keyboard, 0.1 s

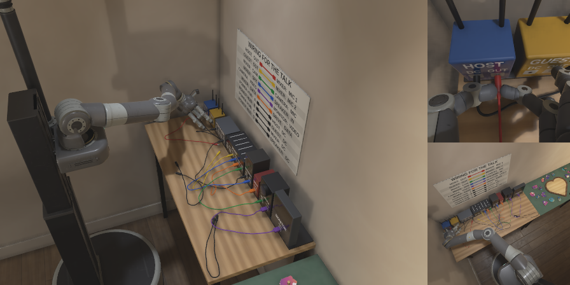R -76 1338 1870, 65 74 18, 24 2 -97, 3, tips 0 -15 159, 30 94 177, 0 12 162, -30 95 176. Base. Camera 1382, -1 64 77, 100 1 0

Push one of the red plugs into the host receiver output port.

> d1 s1 x3
